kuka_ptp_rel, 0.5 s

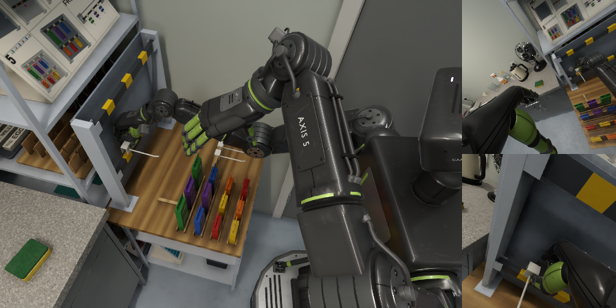R joints 58 13 1 54 12 -66 7, 733 -320 238, 20 13 -97, 96 -23 16, 7, tips 15 32 124, 15 63 125, 7 45 63, -10 42 56, -22 42 51. L joints 135 4 -84 78 97 -98 74, 423 -66 582, 0 0 -100, -100 0 0, 96, tips 15 12 123, 21 -106 124, 4 -106 125, -13 -107 122, -28 -104 102. Torso joints 460. Base. Camera 418 304 1044, -2 -59 -80, -100 -2 4

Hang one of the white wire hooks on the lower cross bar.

R: PTP_REL {A1 0.57, A2 -0.14, A3 -0.04, A4 -1.48, A5 -0.10, A6 0.90, A7 -0.19}
R: GRIP(0.0)
L: PTP_REL {A1 -0.04, A2 0.06, A3 -0.01, A4 0.01, A5 -0.01, A6 0.02, A7 -0.04}
